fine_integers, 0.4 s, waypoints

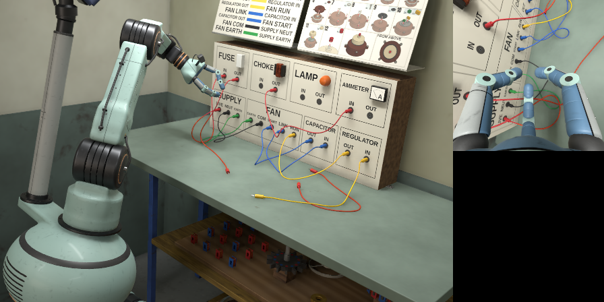R 554 189 212, 51 -64 -58, -60 22 -77, 25, tips 0 -20 147, 18 10 147, -18 10 146. Base. Camera -693 -1108 630, 67 66 -34, 72 -69 7
55360,18921,21243,-12855,23244,-13551,2523,0,-2044,14656,1813,1012,14652,-1782,1040,14616,0,0,0

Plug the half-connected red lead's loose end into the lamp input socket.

50863,12581,17680,-5533,28098,-10761,947,0,-1230,14320,792,443,14205,-884,478,14186,15,5,-1
